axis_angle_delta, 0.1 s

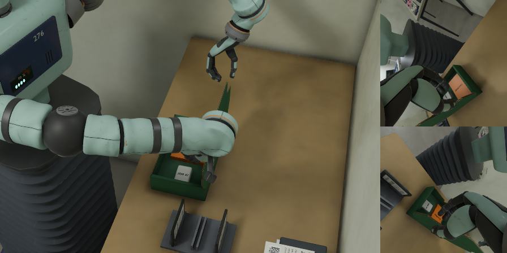R 500 83 215, 20 39 -90, -97 -3 -23, 22, tips 12 22 105, 17 56 105, 3 57 105. L 395 360 215, 38 -21 -90, 84 49 25, 22, tips 13 -22 104, 18 -57 105, 4 -57 106. Base. Camera 886 -585 1211, -35 56 -75, 84 54 0

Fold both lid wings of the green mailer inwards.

right position: 0.0 0.0 0.0; gripper: 2.2; thumb: 0.0 0.0 0.0; index: 0.0 0.0 0.0
left position: 1.2 0.6 -0.1; rotation: -0.24 0.04 0.97 3.8; gripper: 2.3; thumb: 0.0 0.0 0.0; index: 0.0 0.0 0.0; middle: 0.0 0.0 0.0
base: 0.0 0.0 0.0
